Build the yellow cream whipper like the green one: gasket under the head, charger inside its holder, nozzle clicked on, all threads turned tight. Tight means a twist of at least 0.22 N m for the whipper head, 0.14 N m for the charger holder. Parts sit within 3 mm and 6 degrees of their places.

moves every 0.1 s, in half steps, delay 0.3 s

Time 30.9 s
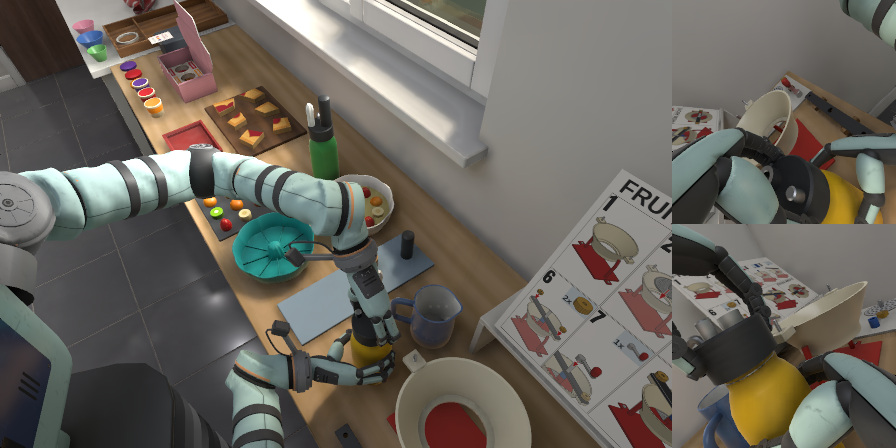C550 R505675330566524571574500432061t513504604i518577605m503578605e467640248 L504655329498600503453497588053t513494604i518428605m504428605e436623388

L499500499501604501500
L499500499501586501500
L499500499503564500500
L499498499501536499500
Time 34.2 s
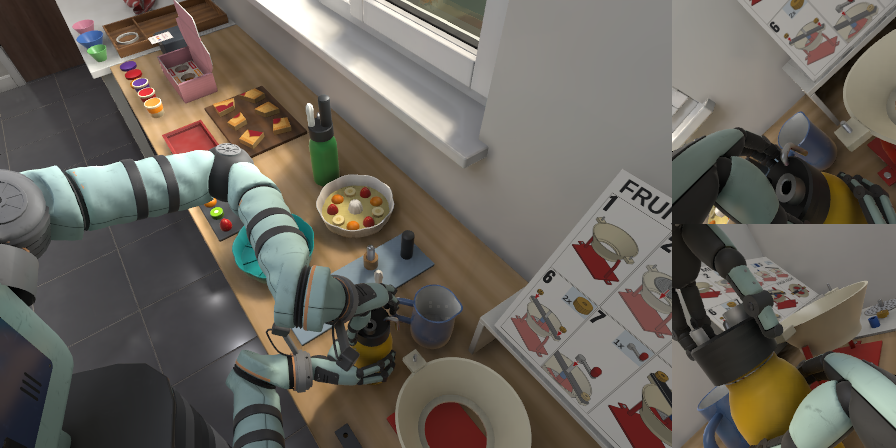C550 R505675330565525572574500433061t513504604i518577605m504578605e467640248 L505655329501600500423500436069t513502604i518420605m503420606e449616378

Lt500498500i500506500m500505500
Lt500499500i500506500m500505500
L499496499i500501500m500505500
Lm500502499
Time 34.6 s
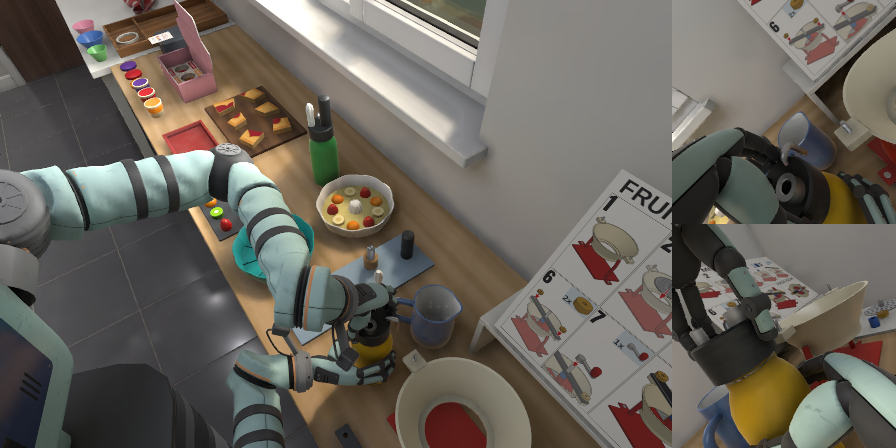C550 R505675330565525572574500433061t513504604i518577605m504578605e467640248 L505656329500600500423500436059t513497604i518426605m503424606e449616378

Lt500492500i500503500
Lt500487500i500507500m500502499
L497496497500508500500t500483500i500510500m500504500
L497496497500544500500
L497496497500584500500i500511499m501506499
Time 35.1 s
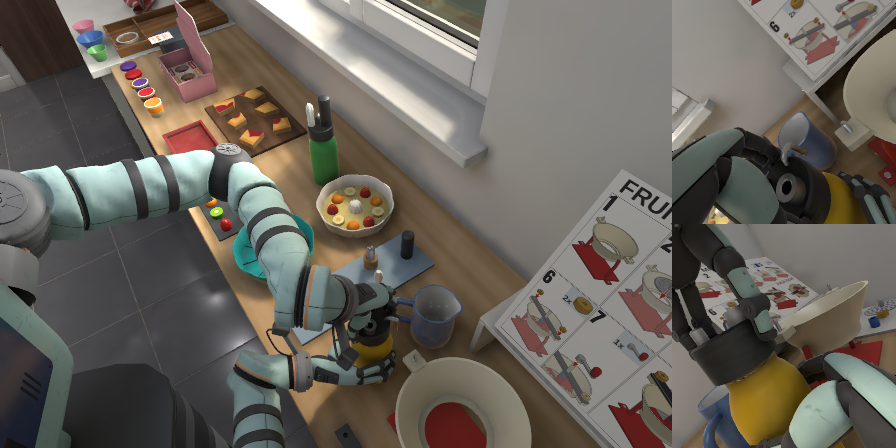C550 R505675330565525572574500433061t513504604i518577605m504578605e467640248 L505656329500600500423500436055t513496604i518428605m503428605e449616378

L497498497500604500500t500485499m501506499
L497498497500608500500
L497498497500608500500
L497498497499606499500
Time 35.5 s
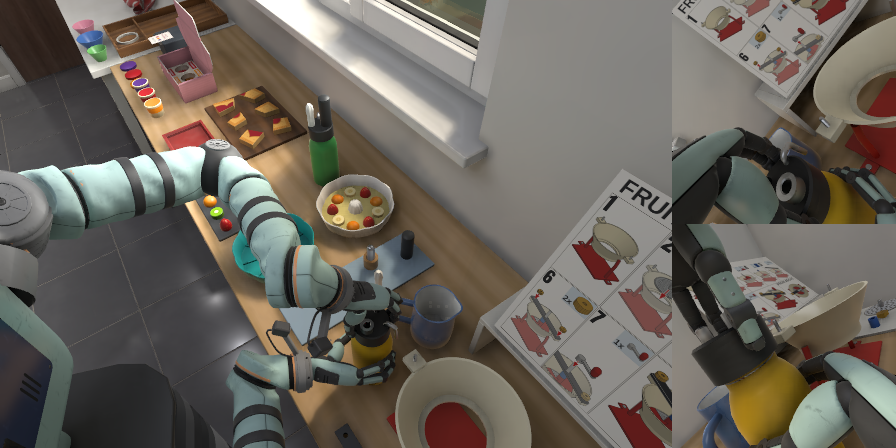C550 R505675330565524571574500432061t513504604i518577605m504578605e467640248 L505656329499600500403499474053t513494605i518429605m503428605e443618384

L497496497497606500500
L497496497499606501500
L499498499500606500500
L497498497500606500500
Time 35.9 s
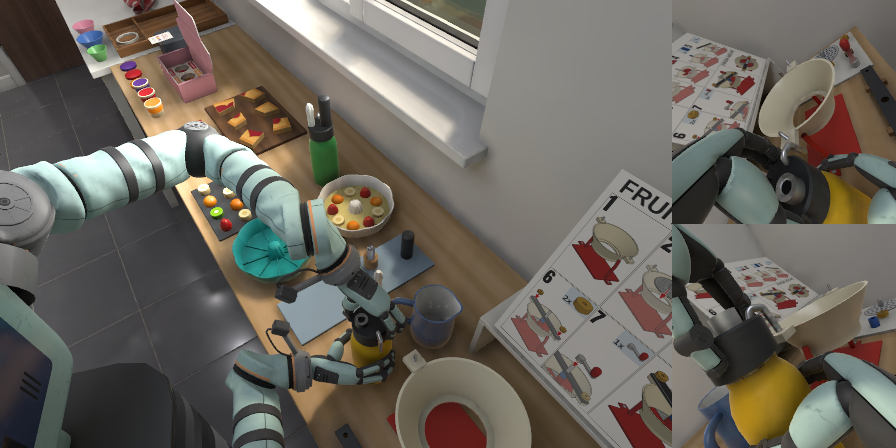C550 R505675330565524571574500432061t513504604i518577605m504578605e467640248 L505656329499600501415499553053t513494605i518429605m503429605e434615393

L497496497500606500500
L496496498499606501500
L496496498499606501500
L497496497500602500500
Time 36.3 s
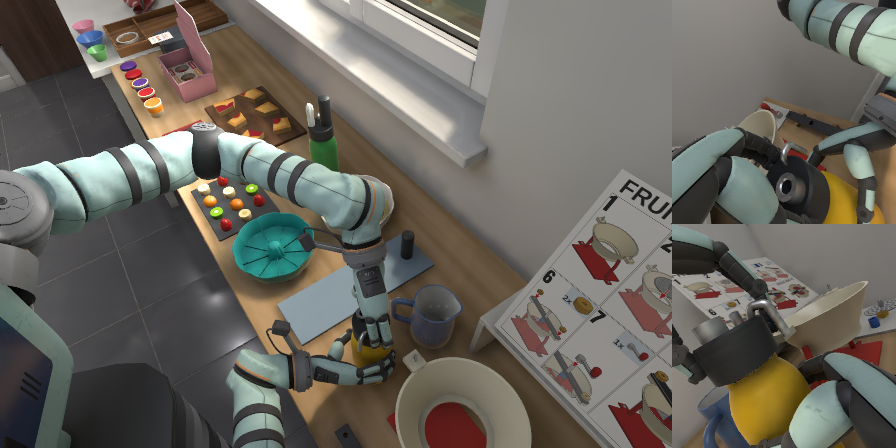C550 R505675330566524571574500432061t513504604i518577605m504578605e467640248 L504656329500600501480499598053t513494605i518429605m503429605e439614390

Rt504542490 L497496497501586499500
L497496497501564499500t502485499m500505500
L496496498503534500500
hold
